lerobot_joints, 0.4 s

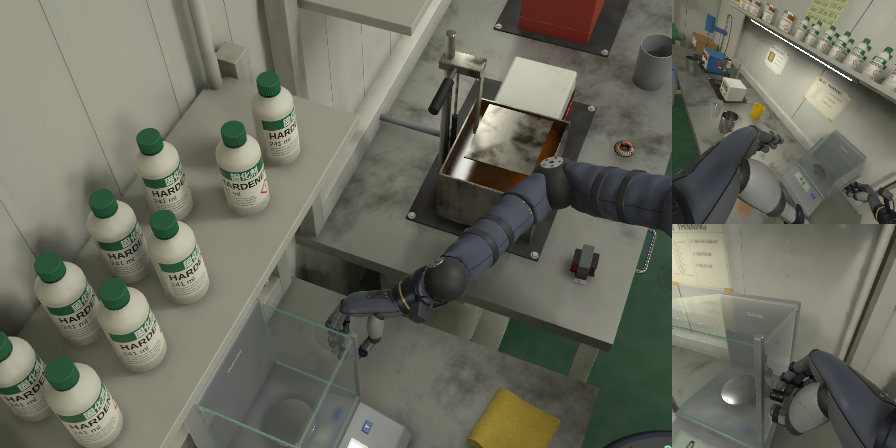R joints 36 55 -37 99 -160 56 -87, 660 -365 1002, 52 28 -81, 69 -69 21, 19, tips 15 28 124, 21 61 126, 4 62 125, -12 63 122, -28 62 109. L joints 52 44 -34 142 -138 80 -61, 470 67 1220, 31 -85 -43, -93 -36 4, 96, tips 15 12 123, 21 -106 124, 4 -106 125, -13 -107 122, -28 -104 102. Torso joints 743. Camera 841 309 2306, -16 -57 -80, -94 34 -6
{"right_j1.pos": 36.3, "right_j2.pos": 55.4, "right_j3.pos": -37.4, "right_j4.pos": 99.5, "right_j5.pos": -159.5, "right_j6.pos": 56.1, "right_j7.pos": -87.1, "right_grip.pos": 20, "right_thumb_x.pos": 15.4, "right_thumb_y.pos": 27.6, "right_thumb_z.pos": 124.2, "right_index_x.pos": 20.9, "right_index_y.pos": 61.4, "right_index_z.pos": 125.6, "right_middle_x.pos": 4.1, "right_middle_y.pos": 61.5, "right_middle_z.pos": 125.2, "right_ring_x.pos": -12.4, "right_ring_y.pos": 62.6, "right_ring_z.pos": 121.8, "right_little_x.pos": -27.7, "right_little_y.pos": 61.8, "right_little_z.pos": 108.8, "left_j1.pos": 52.4, "left_j2.pos": 43.7, "left_j3.pos": -34.1, "left_j4.pos": 142.0, "left_j5.pos": -137.9, "left_j6.pos": 79.6, "left_j7.pos": -61.4, "left_grip.pos": 100, "left_thumb_x.pos": 15.0, "left_thumb_y.pos": 12.0, "left_thumb_z.pos": 123.1, "left_index_x.pos": 21.1, "left_index_y.pos": -105.6, "left_index_z.pos": 124.2, "left_middle_x.pos": 4.0, "left_middle_y.pos": -106.2, "left_middle_z.pos": 125.3, "left_ring_x.pos": -12.6, "left_ring_y.pos": -106.9, "left_ring_z.pos": 121.5, "left_little_x.pos": -28.2, "left_little_y.pos": -104.4, "left_little_z.pos": 102.2, "t1.pos": 743.3}

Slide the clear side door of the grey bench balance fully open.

{"right_j1.pos": 37.3, "right_j2.pos": 55.1, "right_j3.pos": -37.6, "right_j4.pos": 97.2, "right_j5.pos": -158.6, "right_j6.pos": 54.7, "right_j7.pos": -88.5, "right_grip.pos": 10, "right_thumb_x.pos": 14.9, "right_thumb_y.pos": 31.6, "right_thumb_z.pos": 124.3, "right_index_x.pos": 21.0, "right_index_y.pos": 60.0, "right_index_z.pos": 125.7, "right_middle_x.pos": 4.1, "right_middle_y.pos": 53.5, "right_middle_z.pos": 125.3, "right_ring_x.pos": -12.4, "right_ring_y.pos": 53.0, "right_ring_z.pos": 121.9, "right_little_x.pos": -27.8, "right_little_y.pos": 55.3, "right_little_z.pos": 108.8, "left_j1.pos": 52.4, "left_j2.pos": 43.7, "left_j3.pos": -34.2, "left_j4.pos": 142.0, "left_j5.pos": -137.9, "left_j6.pos": 79.6, "left_j7.pos": -61.4, "left_grip.pos": 100, "left_thumb_x.pos": 15.0, "left_thumb_y.pos": 12.0, "left_thumb_z.pos": 123.1, "left_index_x.pos": 21.1, "left_index_y.pos": -105.6, "left_index_z.pos": 124.2, "left_middle_x.pos": 4.0, "left_middle_y.pos": -106.2, "left_middle_z.pos": 125.3, "left_ring_x.pos": -12.6, "left_ring_y.pos": -106.9, "left_ring_z.pos": 121.5, "left_little_x.pos": -28.2, "left_little_y.pos": -104.4, "left_little_z.pos": 102.2, "t1.pos": 743.3}
